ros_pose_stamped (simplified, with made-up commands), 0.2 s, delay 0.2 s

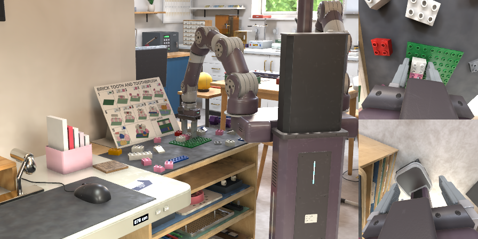R 313 -233 856, -1 0 -100, -33 -95 0, 94. L 430 324 754, 0 0 -100, -73 -68 0, 42. Base. Camera -1666 717 1319, 96 -16 -23, -16 -99 0
right_pose: {position: {x: 0.3131, y: -0.2325, z: 0.8562}, orientation: {x: 0.986, y: -0.165, z: -0.003, w: 0.001}}
right_gripper: {position: 0.0940}
left_pose: {position: {x: 0.4295, y: 0.3244, z: 0.7545}, orientation: {x: -0.917, y: 0.400, z: -0.002, w: 0.001}}
left_gripper: {position: 0.0425}
base: {forward: 0.0000, left: 0.0000, turn_left: 0.000}

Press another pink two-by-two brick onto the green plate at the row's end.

right_pose: {position: {x: 0.3130, y: -0.2326, z: 0.8561}, orientation: {x: 0.986, y: -0.165, z: -0.003, w: 0.000}}
left_pose: {position: {x: 0.4355, y: 0.3091, z: 0.7792}, orientation: {x: -0.922, y: 0.386, z: -0.002, w: 0.001}}
